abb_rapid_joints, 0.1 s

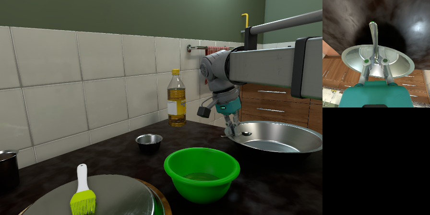R joints 76 146 148 -15 -94 68, 184 -750 871, -28 0 -96, 56 -81 -17, 5. Torso joints 558. Camera 393 -200 1076, 0 -98 -22, -100 2 -5
MoveAbsJ [76.0,145.9,147.9,-15.5,-94.1,67.6], vmax, fine, tool0;
g_MoveTo 5.1;
Set_torso [558.3];

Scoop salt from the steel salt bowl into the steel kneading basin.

MoveAbsJ [73.0,141.0,143.0,-18.5,-90.1,58.4], vmax, fine, tool0;
g_MoveTo 0.1;
Set_torso [557.3];
